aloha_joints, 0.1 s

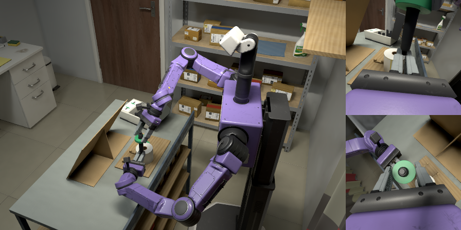R joints 109 22 77 108 63 57 34, 490 97 245, 41 49 -77, 73 -68 -4, 57. L joints 41 50 119 86 136 77 -126, 490 105 138, -9 -100 0, -100 9 0, 11. Torso joints 756. Base. Camera 138 1151 1222, 15 -78 -61, -98 -18 0
[0.721, 0.881, 2.080, 1.493, 2.370, 1.340, -2.192, 0.11, 1.910, 0.388, 1.350, 1.893, 1.103, 0.990, 0.597, 0.60, 0.756, 0.000, 0.000, 0.000]

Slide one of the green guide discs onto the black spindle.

[0.720, 0.881, 2.080, 1.493, 2.370, 1.340, -2.192, 0.00, 1.841, 0.366, 1.297, 1.891, 0.994, 0.936, 0.682, 0.50, 0.756, 0.000, 0.000, 0.000]
